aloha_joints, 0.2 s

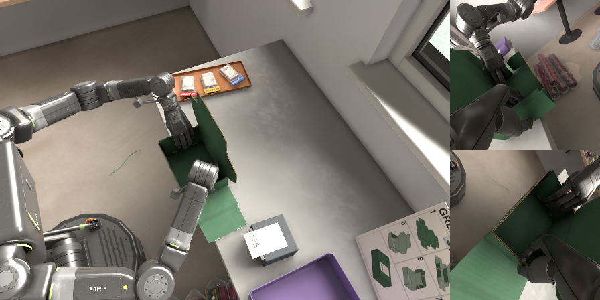R joints 85 22 -60 76 70 -84 -52, 631 -102 790, 28 -33 -90, 1 94 -34, 40, tips 19 44 124, 22 57 122, -2 143 111, -16 133 108, -28 100 105. L joints 75 31 -47 77 92 -84 -52, 582 128 792, 1 -7 -100, -5 100 -7, 22, tips 15 -36 125, 21 -73 126, 4 -73 126, -13 -73 121, -28 -68 109. Torso joints 148. Base. Camera 480 -507 1817, 21 45 -87, 92 -40 1
[1.304, 0.543, -0.813, 1.339, 1.603, -1.473, -0.911, 0.23, 0.015, -0.036, 0.125, 0.021, -0.073, 0.126, 0.004, -0.073, 0.126, -0.013, -0.073, 0.121, -0.028, -0.068, 0.109, 1.476, 0.390, -1.051, 1.319, 1.221, -1.469, -0.899, 0.42, 0.019, 0.044, 0.124, 0.022, 0.057, 0.122, -0.002, 0.143, 0.111, -0.016, 0.133, 0.108, -0.028, 0.100, 0.105, 0.148, 0.000, 0.000, 0.000]

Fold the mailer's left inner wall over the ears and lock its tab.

[1.290, 0.547, -0.797, 1.339, 1.623, -1.462, -0.925, 0.00, 0.019, -0.071, 0.106, 0.020, -0.052, 0.120, 0.004, -0.062, 0.122, -0.013, -0.069, 0.120, -0.028, -0.067, 0.109, 1.479, 0.378, -1.075, 1.301, 1.203, -1.486, -0.903, 0.26, 0.020, 0.065, 0.114, 0.021, 0.045, 0.117, 0.004, 0.134, 0.118, -0.015, 0.134, 0.108, -0.028, 0.100, 0.105, 0.147, 0.000, 0.000, 0.000]
